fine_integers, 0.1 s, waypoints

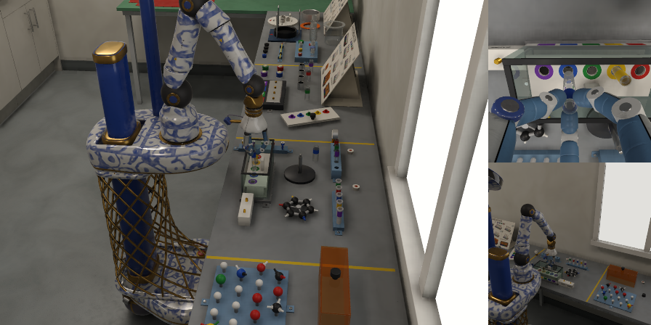R 339 -75 167, -1 0 -100, 50 87 -1, 10, tips 0 -13 146, 11 6 147, -13 7 145. Base. Camera 520 -1665 1173, -11 83 -55, 99 12 -1
33914,-7543,16709,-8034,-30254,38,1028,0,-1251,14597,1089,623,14654,-1253,704,14542,0,0,0

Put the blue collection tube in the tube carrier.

33889,-7546,15980,-8271,-30247,107,0,0,-299,14127,-258,-107,13884,-125,126,13906,-32,-27,2
